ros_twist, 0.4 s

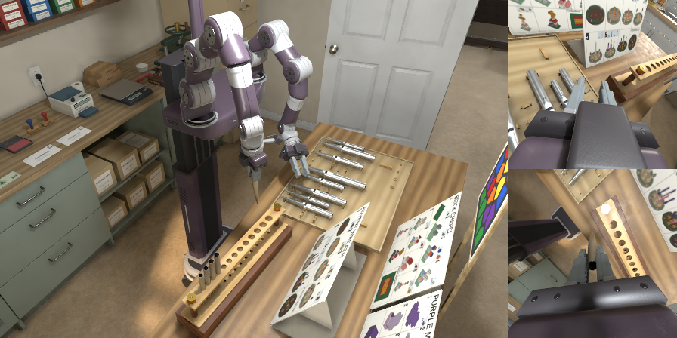R 330 -265 325, -5 17 -98, 89 -44 -12, 18. L 407 -10 174, 64 -63 -44, -64 -75 14, 29. Base. Camera 810 -1109 1147, -38 67 -63, 87 49 0

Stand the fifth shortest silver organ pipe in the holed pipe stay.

right_twist: {linear: {x: 0.016, y: -0.234, z: 0.019}, angular: {x: -0.20, y: -0.09, z: 0.56}}
right_gripper: {position: 0.009}
left_twist: {linear: {x: 0.082, y: 0.033, z: -0.116}, angular: {x: 0.41, y: 0.66, z: 0.70}}
left_gripper: {position: 0.029}
cmd_vel: {linear: {x: 0.000, y: 0.000}, angular: {z: 0.000}}
